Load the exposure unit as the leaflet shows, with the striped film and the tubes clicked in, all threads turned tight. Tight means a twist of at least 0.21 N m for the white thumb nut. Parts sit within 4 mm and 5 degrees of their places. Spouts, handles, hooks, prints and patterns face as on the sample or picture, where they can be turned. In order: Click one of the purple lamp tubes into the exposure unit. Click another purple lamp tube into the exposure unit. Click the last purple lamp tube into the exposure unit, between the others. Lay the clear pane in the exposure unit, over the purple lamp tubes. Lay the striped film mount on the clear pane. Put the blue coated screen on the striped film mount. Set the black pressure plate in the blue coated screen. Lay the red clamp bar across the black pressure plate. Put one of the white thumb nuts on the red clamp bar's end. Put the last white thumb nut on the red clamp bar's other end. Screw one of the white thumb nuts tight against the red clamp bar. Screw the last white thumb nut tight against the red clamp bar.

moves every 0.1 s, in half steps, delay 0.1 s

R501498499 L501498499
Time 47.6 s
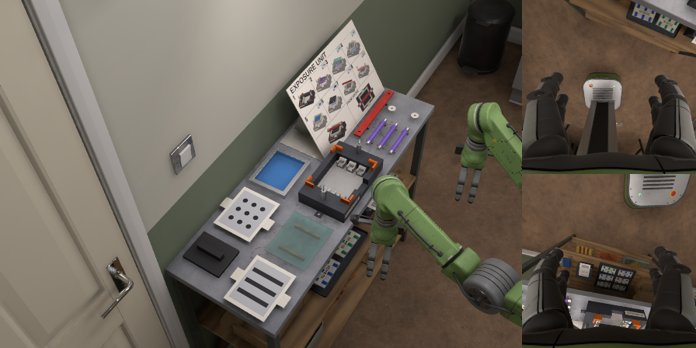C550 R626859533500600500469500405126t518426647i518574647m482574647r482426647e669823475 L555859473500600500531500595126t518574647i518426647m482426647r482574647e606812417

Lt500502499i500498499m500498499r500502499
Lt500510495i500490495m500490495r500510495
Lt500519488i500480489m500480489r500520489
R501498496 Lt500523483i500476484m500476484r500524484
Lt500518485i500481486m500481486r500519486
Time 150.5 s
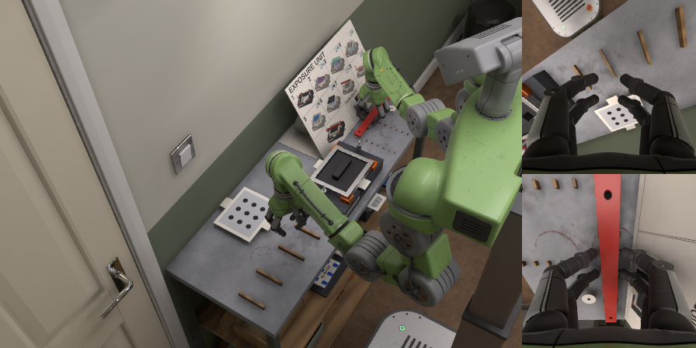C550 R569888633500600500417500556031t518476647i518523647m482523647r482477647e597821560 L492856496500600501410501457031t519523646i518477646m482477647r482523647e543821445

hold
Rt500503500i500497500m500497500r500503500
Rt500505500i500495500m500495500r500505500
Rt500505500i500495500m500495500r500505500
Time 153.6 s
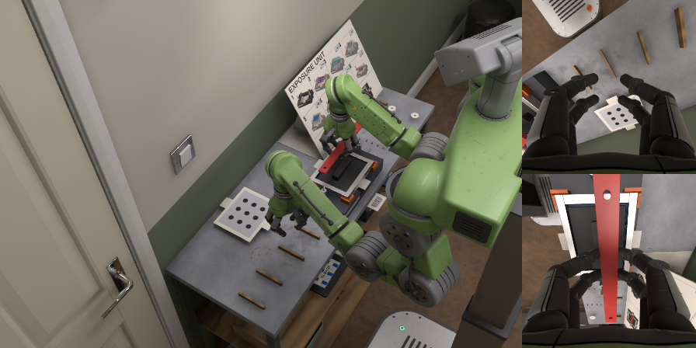C550 R533856561500600501417500556019t518483646i518518646m482518646r482483646e595822522 L492856496501600501410501457031t519523646i518477646m482477647r482523647e543821445

R495508466
R498510481
R501508489
R503506495
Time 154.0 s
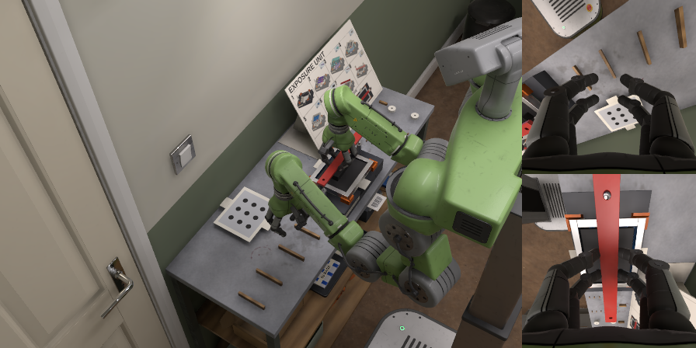C550 R532858555500600500417500556019t518483646i518518646m482518646r482483646e596824521 L492856496501600501410501457031t519523646i518477646m482477647r482523647e543821445

R502504496
hold
hold
Re514460494
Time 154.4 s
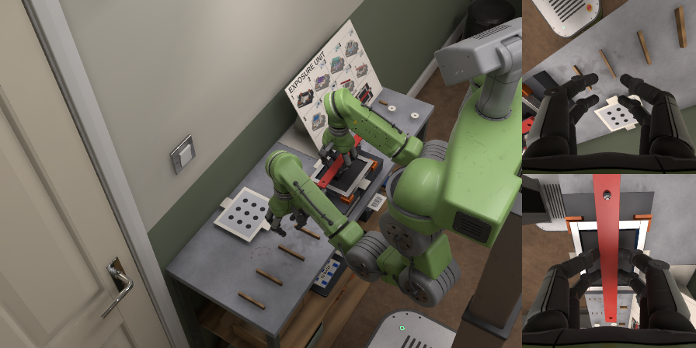C550 R532859554500600500417500556019t518483646i518518646m482518646r482483646e596824521 L492856496501600501410501457031t519523646i518477646m482477647r482523647e543821445

Re514460494
Re514460494
hold
R503498499
hold
hold
R503498499
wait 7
R502502501500502500500
R504506502
R504508502
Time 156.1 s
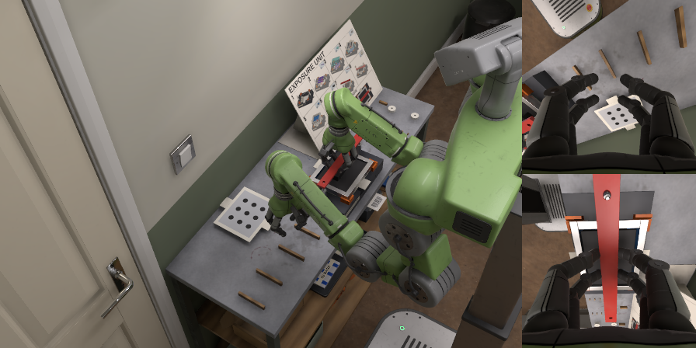C550 R532860555500600500418500557019t518483646i518518646m482518646r482483646e596825521 L492856496501600501410501457031t519523646i518477646m482477647r482523647e543821445

R503506499e503502499
R501504498e503498499
R501506498e503498499
R501506498e503500499
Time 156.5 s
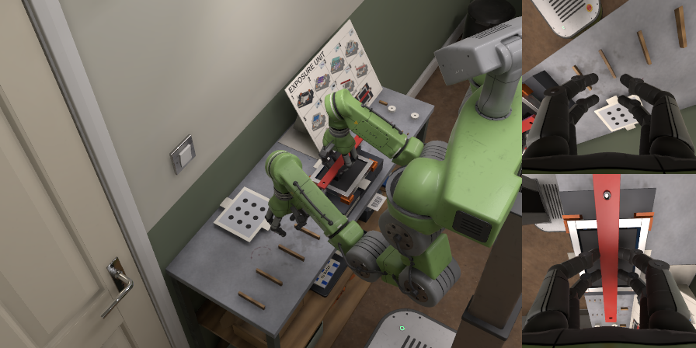C550 R533861555500600500418500557019t518483646i518518646m482518646r482483646e597825521 L492856496501600501410501457031t519523646i518477646m482477647r482523647e543821445

R501506498e503500499
Re503500499
hold
hold
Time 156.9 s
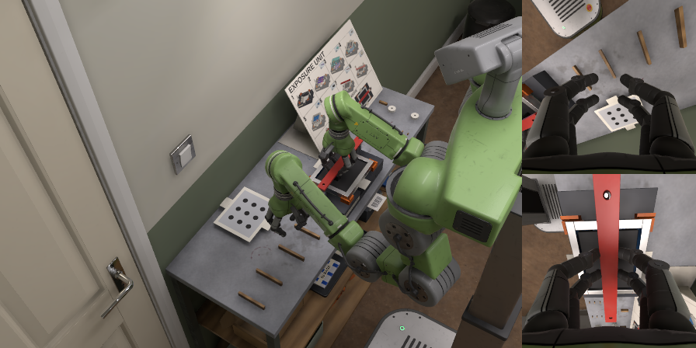C550 R533863555500600500418500557019t518483646i518518646m482518646r482483646e597825520 L492856496500600501410501457031t519523646i518477646m482477647r482523647e543821445

R503508499
R503518499
R501522498
R501516498
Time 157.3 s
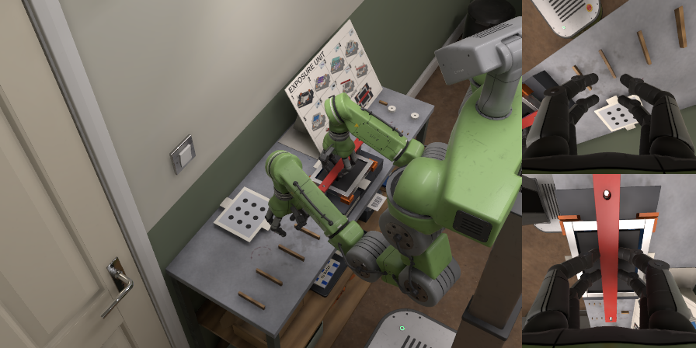C550 R533866555500600500418500557019t518483646i518518646m482518646r482483646e597827520 L492856496500600501410501457031t519523646i518477646m482477647r482523647e543821445

R501510498
hold
Re505490498
hold
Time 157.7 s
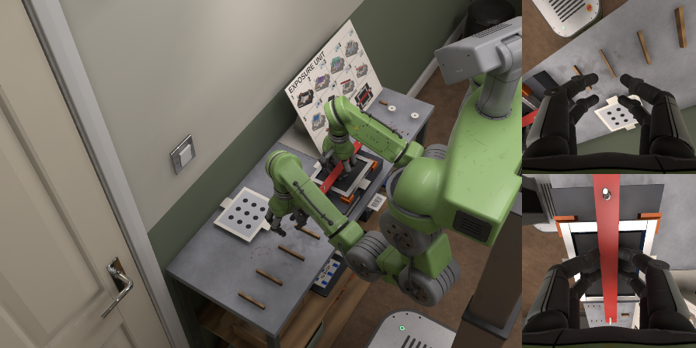C550 R533868555500600500418500557019t518483646i518518646m482518646r482483646e598828520 L492856496501600501410501457031t519523646i518477646m482477647r482523647e543821445

R503498499
hold
Rt500520491i500470485m500471486r500529486
Rt500507497i500489496m500489496r500511496
Rt500499500i500501500m500501500r500499500
Rt500499500i500501500m500501500
Rt500499500i500501500m500501500r500499500
Rt500498500i500502500m500501500r500499500
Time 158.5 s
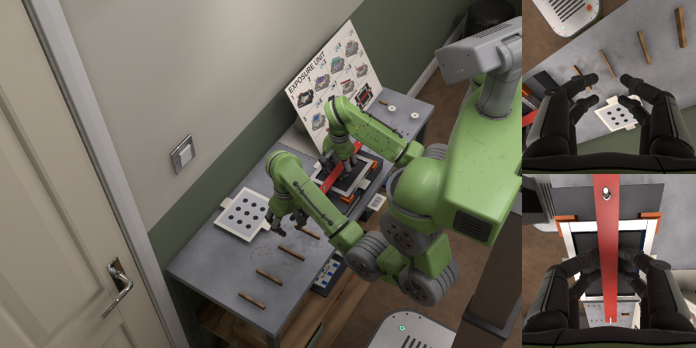C550 R533867555500600500418500557025t518480646i518521647m482521647r482480647e598827520 L492856496500600501410501457031t519523646i518477646m482477647r482523647e543821445

Rt500495500i500505500m500505500r500494500
Rt500494500i500506500m500506500r500493500
Rt500496500i500504500m500504500r500495500
Rm500502500
hold
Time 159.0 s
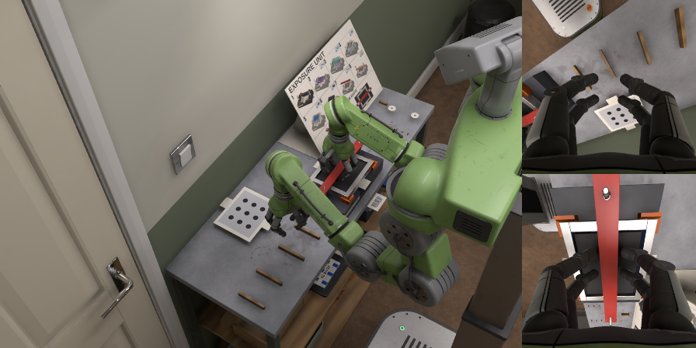C550 R533867555500600500418500557036t518474646i518526647m482526647r482474647e598827520 L492856496501600501410501457031t519523646i518477646m482477647r482523647e543821445

R503490499
R504478504
R515464519
R528456537500502500500
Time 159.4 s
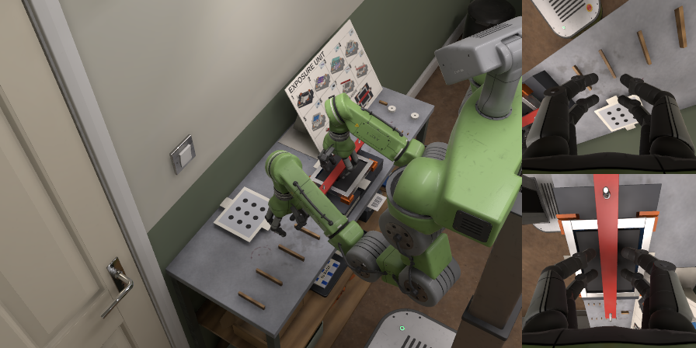C550 R534863557500600500418500557036t518474646i518526647m482526647r482474647e598825521 L492856496501600501410501457031t519523646i518477646m482477647r482523647e543821445

R545460558500504500500
R556472575500504500500
R565484584500506500500
R567494585500506500500
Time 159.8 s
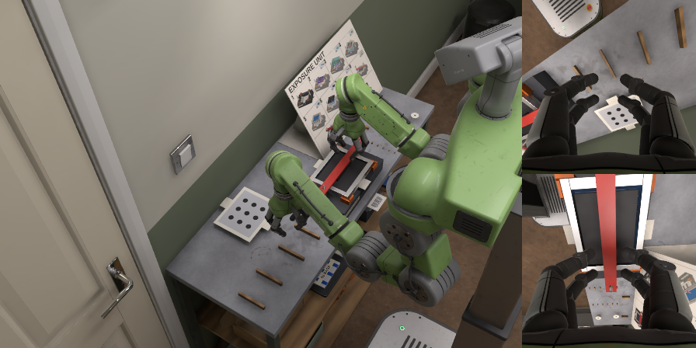C550 R545857571499600499420500560036t518474646i518526647m482526647r482474647e600820524 L492856496501600501410501457031t519523646i518477646m482477647r482523647e543821445

R568502583501506498500
R571506581503504499500
R572510579503504499500
R573514577501506498500
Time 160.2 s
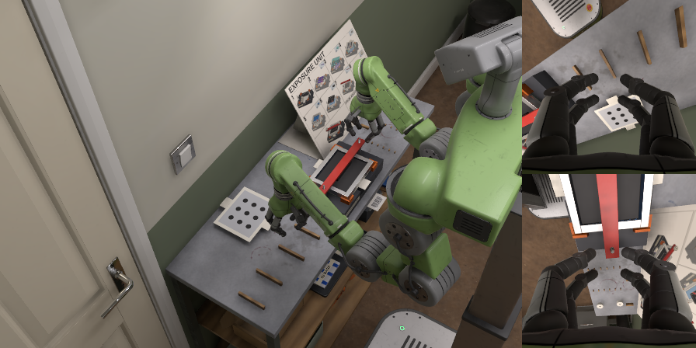C550 R559859589499600499422500563036t518474646i518526647m482526647r482474647e602820530 L492856496501600501410501457031t519523646i518477646m482477647r482523647e543821445

R576516576501506498500
R577520575503504499500
R578522573503504499500
R578524568503506499500
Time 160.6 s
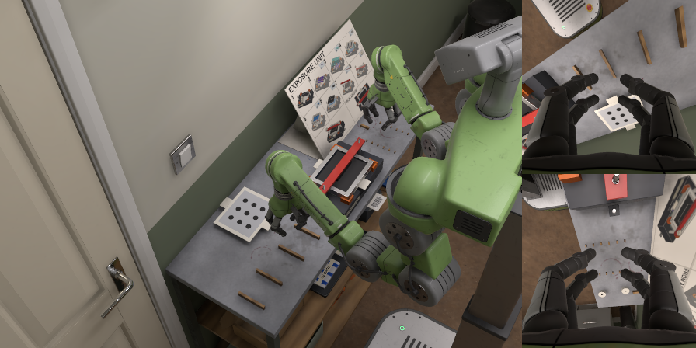C550 R575863605500600499424500565036t518474646i518526647m482526647r482474647e604822537 L492856496500600501410501457031t519523646i518477646m482477647r482523647e543821445

R578526566502506501500
R579528565502504501500
R578530562501504498500
R576534558501504498500
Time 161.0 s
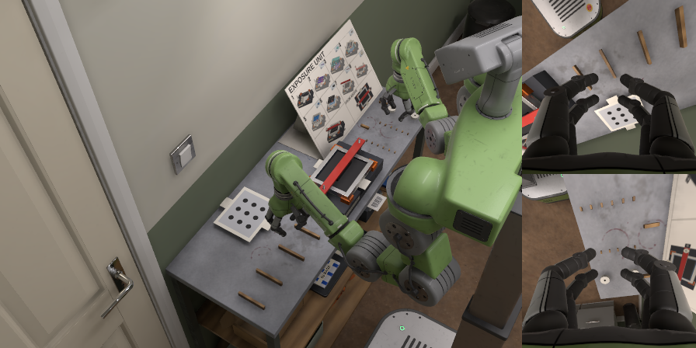C550 R592869620499600499427500568036t518474646i518526647m482526647r482474647e608823546 L492856496500600501410501457031t519523646i518477646m482477647r482523647e543821445

R565534549503504499500
R552530535503504499500
R536522522
R522516513
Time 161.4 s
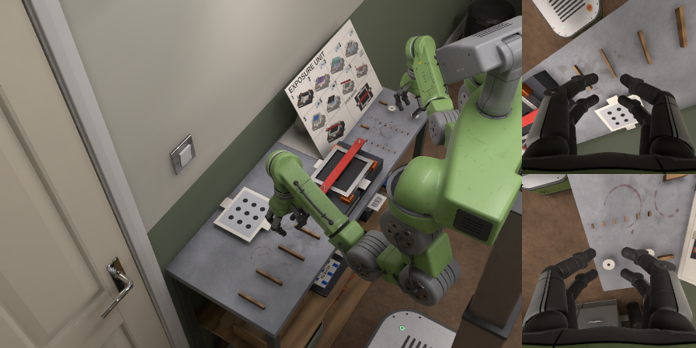C550 R603876628500600499429500570036t518474646i518526647m482526647r482474647e612823553 L493856496500600501410501457031t519523646i518477646m482477647r482523647e543821445

R511512505
R506508501
R503506499
hold
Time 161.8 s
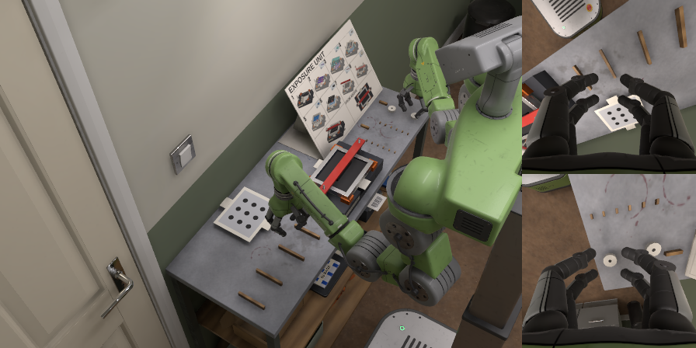C550 R605878630500600500428500570036t518474646i518526647m482526647r482474647e612824553 L492856496500600501410501457031t519523646i518477646m482477647r482523647e543821445

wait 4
R500498496
hold
hold
hold
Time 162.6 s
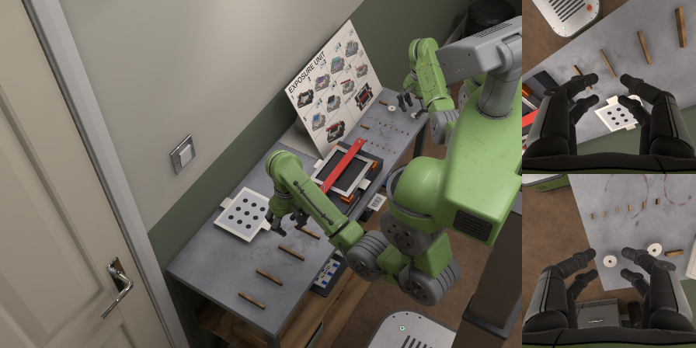C550 R605879629500600500429500570036t518474646i518526647m482526647r482474647e612824553 L492856496500600501410501457031t519523646i518477646m482477647r482523647e543821445

R497504496500504500500
R496512498502508501500
R496524498502508501500
R498532499500508500500
R499532497
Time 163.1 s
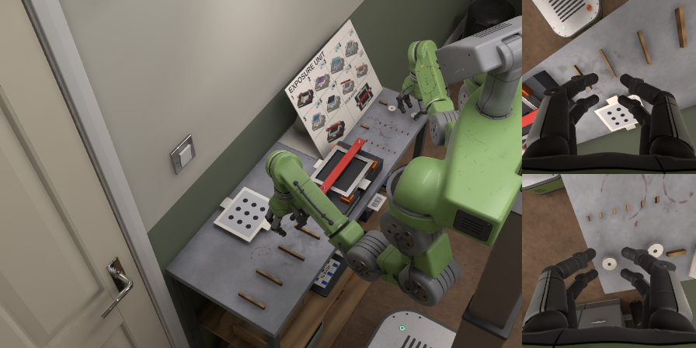C550 R604883629500600500432500573036t518474646i518526647m482526647r482474647e612826553 L492856496500600501410501457031t519523646i518477646m482477647r482523647e543821445

R499524497
R499518497
R501514498
R502506496
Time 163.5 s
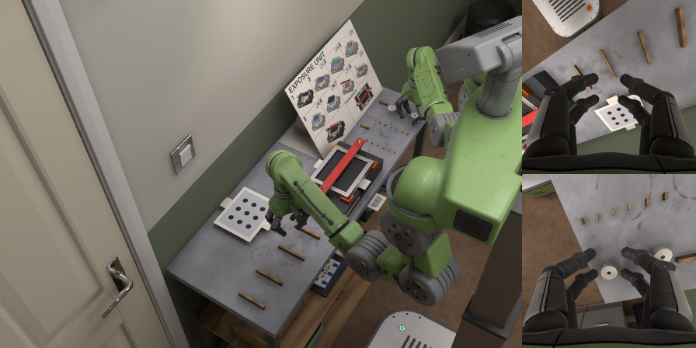C550 R604888630500600499433500574036t518474646i518526647m482526647r482474647e612827553 L492856496500600501410501457031t519523646i518477646m482477647r482523647e543821445

hold
hold
hold
Rt500505500i500495500m500495500r500505500
hold
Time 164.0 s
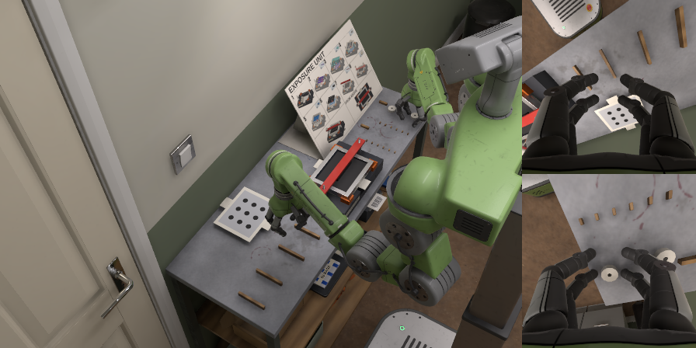C550 R604889629500600500433500574035t518474646i518526647m482526647r482474647e612827553 L492856496500600501410501457031t519523646i518477646m482477647r482523647e543821445

Ri500495500m500495500r500505500
Rt500504500i500495500m500495500r500505500
Rt500511496i500483494m500484494r500517494
Rt500501500i500498500m500498500r500502500
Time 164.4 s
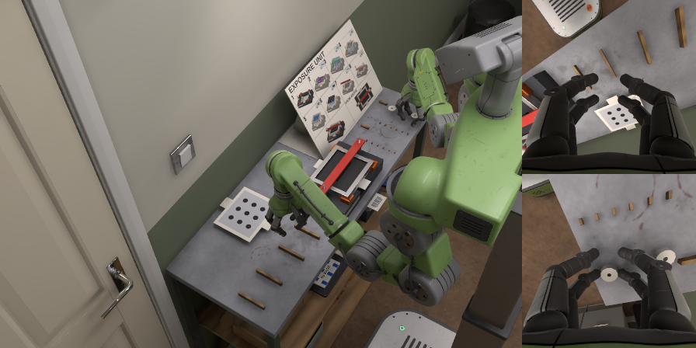C550 R604889629500600500433500574023t518481646i518519647m482520647r482480647e612827553 L492856496500600501410501457031t519523646i518477646m482477647r482523647e543821445

Rt500508497i500487495m500485494r500515494
Rt500517492i500476487m500468484r500532484
R499494497t500497502i500505502m500499500r500501500
R499486497t500491504
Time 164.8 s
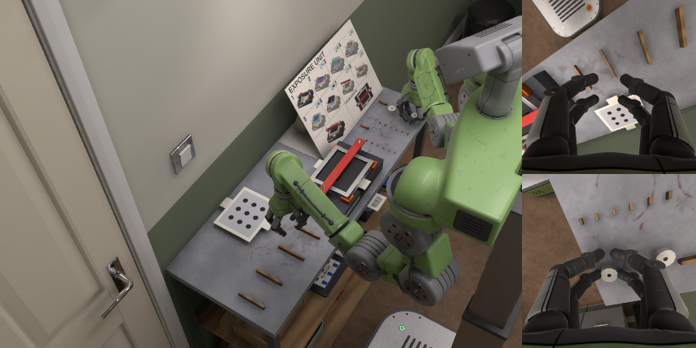C550 R604889629500600500433500574000t518492642i518503640m482518646r482482646e612827553 L492856496500600501410501457031t519523646i518477646m482477647r482523647e543821445

R495472493503496499500
R485458486502490501500i500507502m500498500r500502500
R471448472500480500500
R455440457500470500500m500497500r500503500
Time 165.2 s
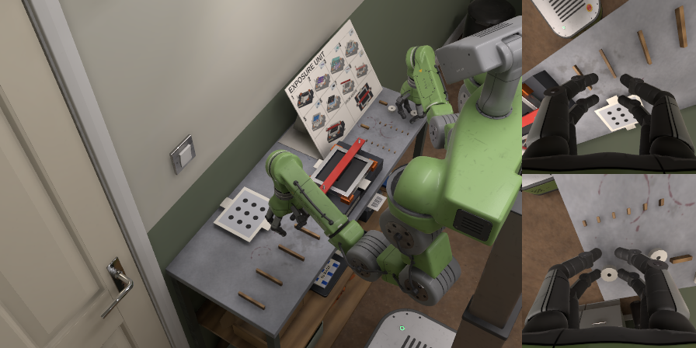C550 R603884628500600501431499572018t518482646i518517646m482520647r482480647e611826551 L492856496500600500410501457031t519523646i518477646m482477647r482523647e543821445

R441440443498460499500
R432442434498454499500m500496499r500504499
R428448430498450499500m500496499
R427452427498448499500
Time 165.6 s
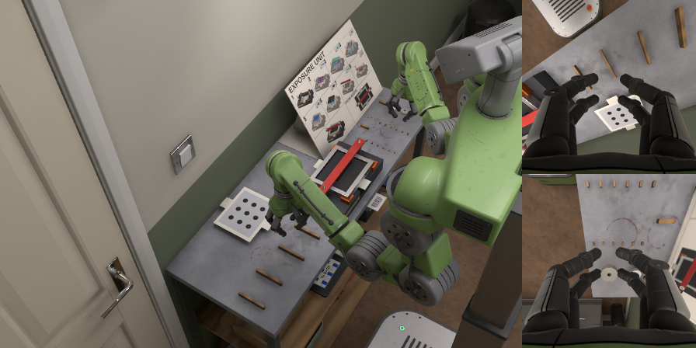C550 R589870616500600501412500547020t518482647i518518647m482520647r482480647e607824541 L492856496500600500410501457031t519523646i518477646m482477647r482523647e543821445

R428456426500448500500m500496499r500504499
R427462423499446502500m500495499
R426466420497446501500r500505498
R427466418498446499500m500495498
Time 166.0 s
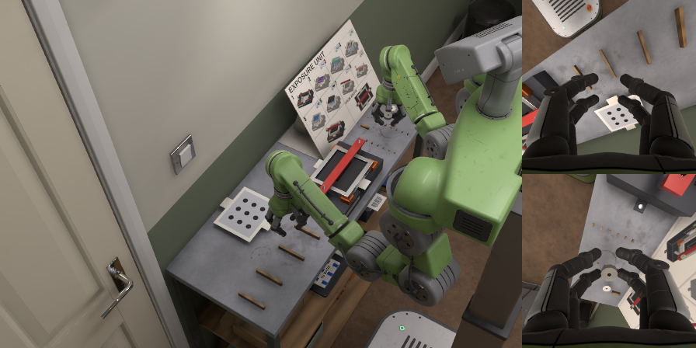C550 R574862601500600501401500511020t518482647i518518647m482519647r482480647e605821532 L492856496500600500410501457031t519523646i518477646m482477647r482523647e543821445

R428470417498446499500
R429472415497444501500m500494498r500505498
R431476414497444501500r500506498
R431478414498444499500m500494498
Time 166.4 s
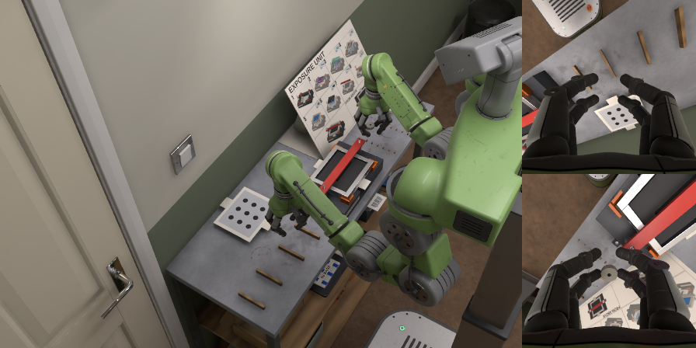C550 R561856586500600501403500476020t518482647i518518647m482519647r482481647e604818526 L492856496500600500410501457031t519523646i518477646m482477647r482523647e543821445

R432480412498444499500
R433482410499444502500e494472477 Le499502502
R436486409499444502500e492480480
R436488409499444502500m500493498r500507498
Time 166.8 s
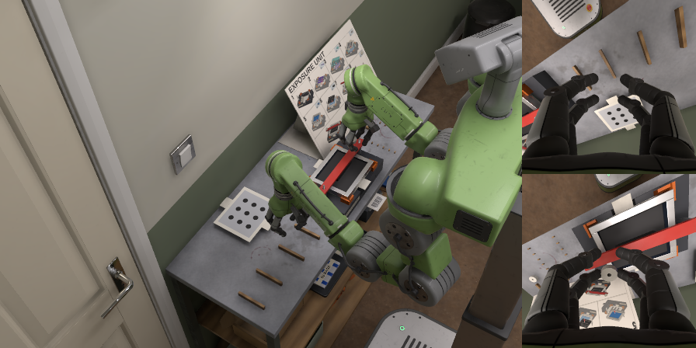C550 R544852566500600501423501436020t518482647i518518647m482519647r482481647e602812520 L492855496501600501410501457031t519523646i518477646m482477647r482523647e543821445

R437496408497444501500
R439500409497446501500
R447508415499450502500
R456514428499458502500r500508498
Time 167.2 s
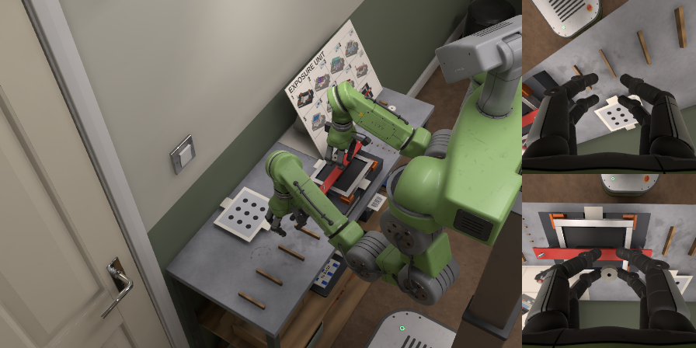C550 R531851547500600501455501411020t518482647i518518647m482519647r482481647e598812517 L492856496500600501410501457031t519523646i518477646m482477647r482523647e543821445

R471520447500470500500m500492498
R483522467499480502500
R493520483499490502500
R497514492m500492497
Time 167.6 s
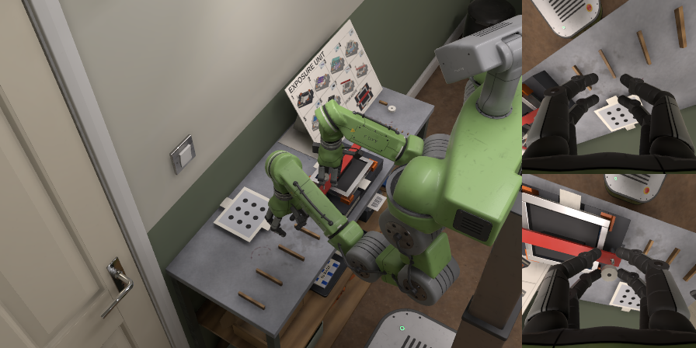C550 R525856537500600501474501404020t518482647i518518647m482519647r482481647e596815516 L492856496501600501410501457031t519523646i518477646m482477647r482523647e543821445

R499508497500498500500r500508498
R501506498
Rm500492497r500509497
R503500499
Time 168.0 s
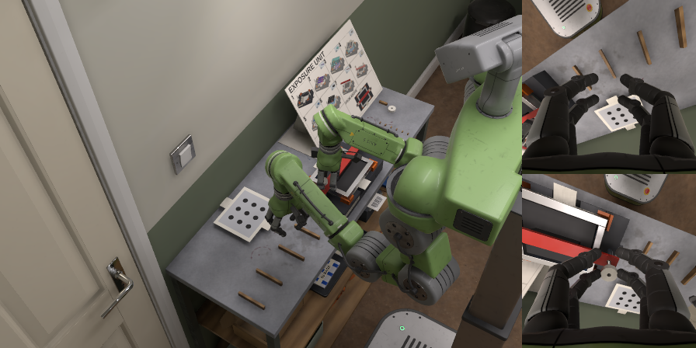C550 R525857536500600501475501403020t518482647i518518647m482519647r482481647e596815516 L492856496501600501410501457031t519523646i518477646m482477647r482523647e543821445

hold
Rr500510497
Rm500491497
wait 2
R504500502
hold
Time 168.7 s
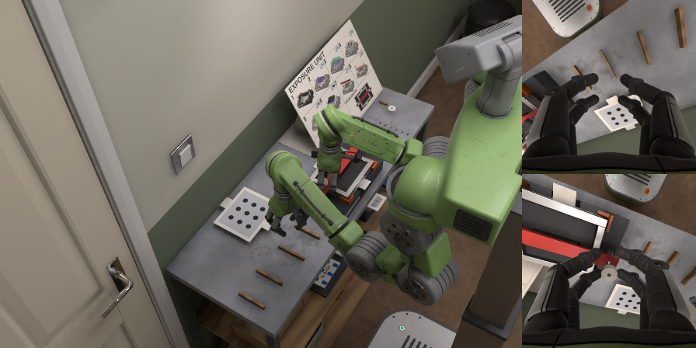C550 R525858536500600501475501403020t518482647i518518647m482519646r482481647e596815516 L492856496501600501410501457031t519523646i518477646m482477647r482523647e543821445

hold
hold
Rm500490497r500511496
hold
hold
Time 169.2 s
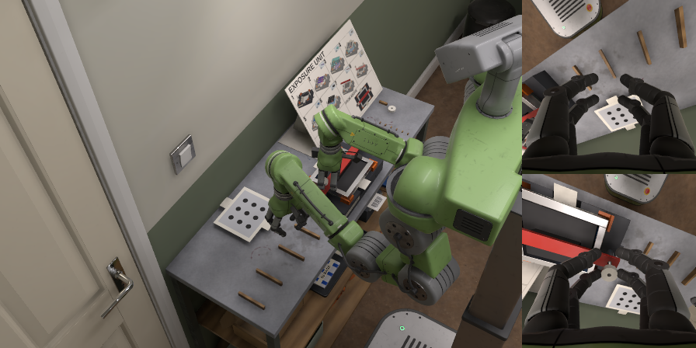C550 R525858537500600501475501403020t518482647i518518647m482519647r482481647e596816516 L492856496501600501410501457031t519523646i518477646m482477647r482523647e543821445

hold
hold
R502504496497500501500m500489497
R503510495
R504510496
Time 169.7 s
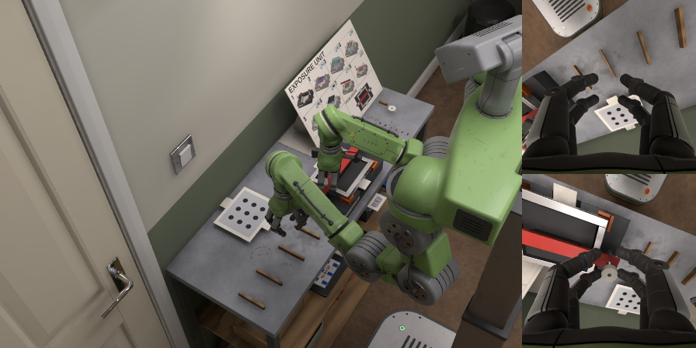C550 R525859536500600499475499403020t518482647i518518647m482519647r482482647e597816516 L492856496501600501410501457031t519523646i518477646m482477647r482523647e543821445

R504508497
R502506496
R500502496
R501500498m500489497
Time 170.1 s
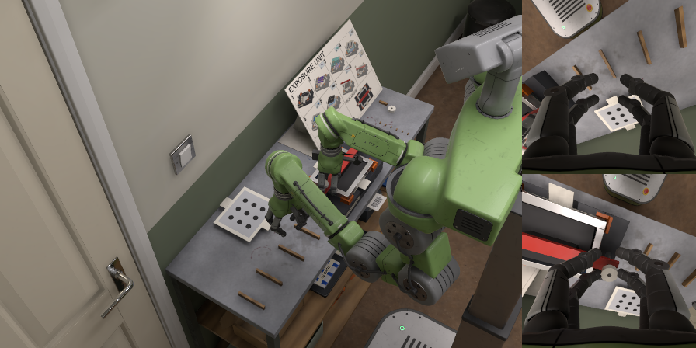C550 R525860536500600500475500403020t518482647i518518647m482519647r482481646e597817516 L492856496501600501410501457031t519523646i518477646m482477647r482523647e543821445

R502500501m500489497r500512497
R503500504
R503500504
R503502499m500488496r500512496
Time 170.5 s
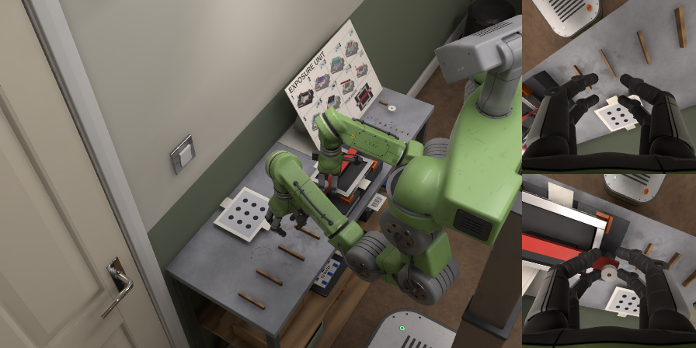C550 R525861536500600499475499403020t518482647i518518647m482519647r482481647e597817516 L492856496501600501410501457031t519523646i518477646m482477647r482523647e543821445

R502504496
R502504496
R501504498
Rm500488495
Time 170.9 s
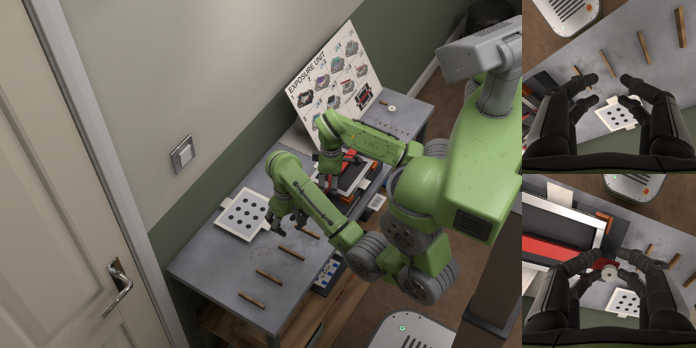C550 R525861536500600499475499403020t518482647i518518647m482519647r482481647e597818516 L492856496501600501410501457031t519523646i518477646m482477647r482523647e543821445

hold
Rm500488495r500512495
hold
R501500498t500497500i500503500m500491496r500510496
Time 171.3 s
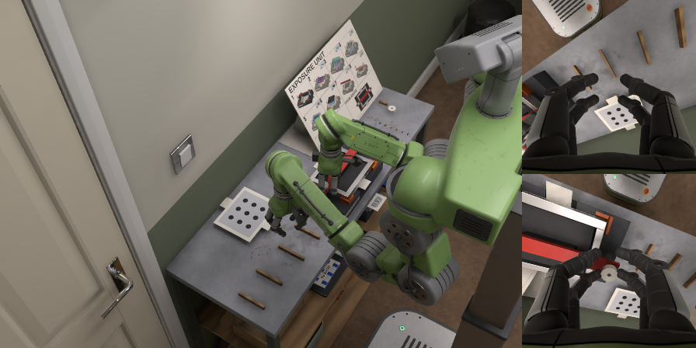C550 R525862536500600499475499403020t518482647i518518647m482519647r482481647e597818516 L492856496501600501410501457031t519523646i518477646m482477647r482523647e543821445

R501502498t500492500i500508500m500497496r500504496
R503504499i500508500m500498497r500502497
R503504499m500499498r500501497
R501504498m500500499r500500499
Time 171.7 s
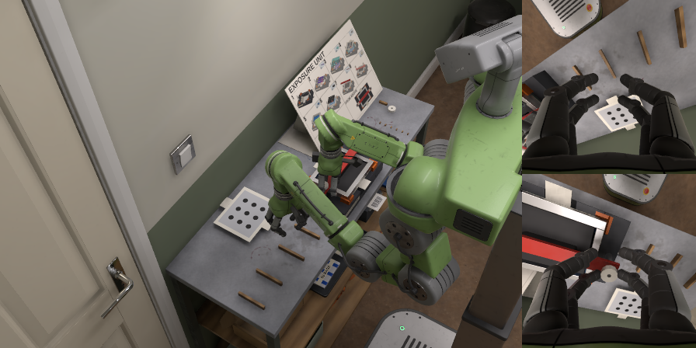C550 R525862536500600499475499403032t518476647i518523647m482519645r482481645e597818516 L492856496501600501410501457031t519523646i518477646m482477647r482523647e543821445

R501502498m500501500r500499500
Rm500502500r500499500
Rm500504501r500498501
Rm500505502r500498501
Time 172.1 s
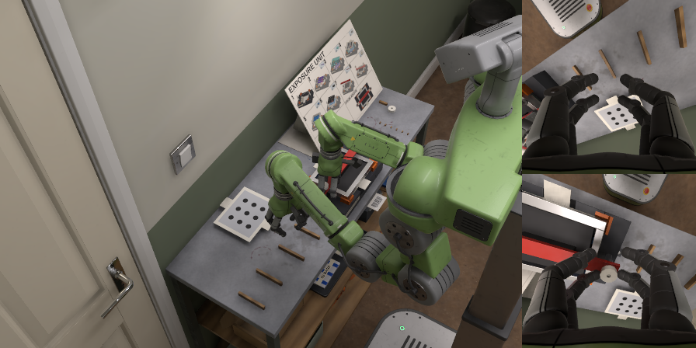C550 R525863536500600499475499403036t518474647i518526647m482521644r482479644e597819515 L492856496501600501410501457031t519523646i518477646m482477647r482523647e543821445

Rm500505502r500496502
hold
R503498499 Lt500503500i500497500m500497500r500503500
R502488501
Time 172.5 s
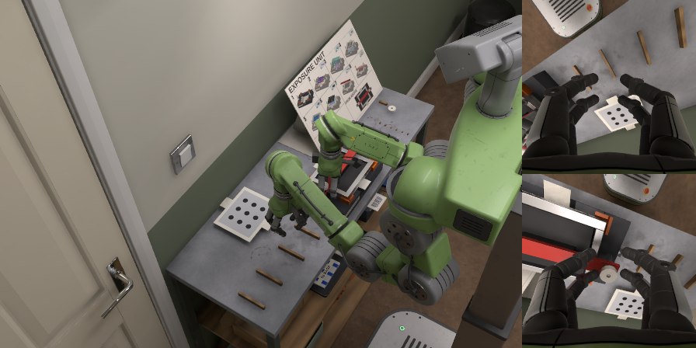C550 R525863536500600499475499403036t518474647i518526647m482525646r482475646e597819515 L492856496501600501410501457031t519523646i518477646m482477647r482523647e543821445

R504474506r500499500 L503498499500498500500r500503500
R511458523500502500500 L504498504500492500500
R519448543500504500500 L510498512500484500500
R531454572500506500500 L518496522500470500500
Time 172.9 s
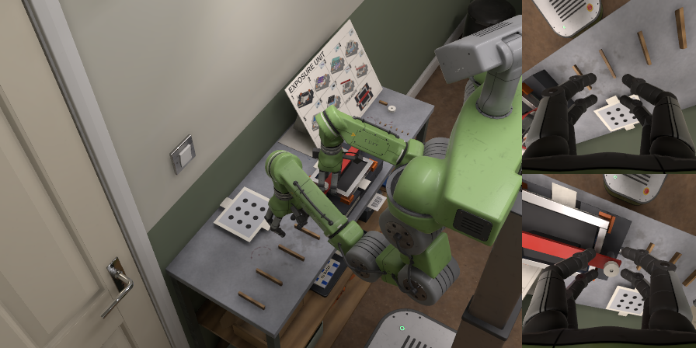C550 R526858538500600499474499403036t518474647i518526647m482526646r482474646e597816516 L492856496501600501411501455036t519526646i518474646m482474647r482526647e543821445

R540470594500508500500 L524494532500454500500
R546486604500508500500 L530494542500440500500
R548496605501508498500e499502529 L536494549500430500500
R552506602503510499500e498506530 L538494553500426500500
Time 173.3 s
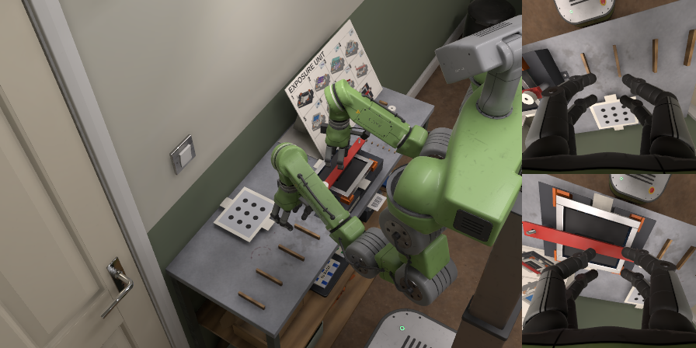C550 R534851559499600499469499405036t518474647i518526647m482526646r482474646e598812522 L498855504500600500433500426036t519526646i518474646m482474647r482526647e543820449

R552512600503510499500 L538494553500424500500
R555514599503510499500 L537494550501422498500
R557518596501508498500 L537494550503424499500
R560522595500508500500e503500539 L536494552502424501500
